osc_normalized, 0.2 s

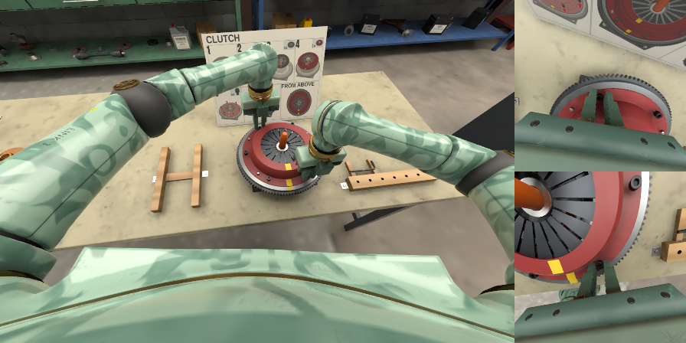R 371 -145 82, 0 -1 -100, 22 -98 1, 15. L 566 3 83, 0 0 -100, 23 -97 0, 15. Base. Camera 128 1 529, 49 1 -87, 2 -100 0

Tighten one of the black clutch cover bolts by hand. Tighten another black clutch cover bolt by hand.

[0.010, -0.014, 0.003, -0.001, 0.000, 0.696, 0.53, -0.007, 0.016, 0.001, -0.013, -0.001, 0.699, 0.53, 0.000, 0.000, 0.000]
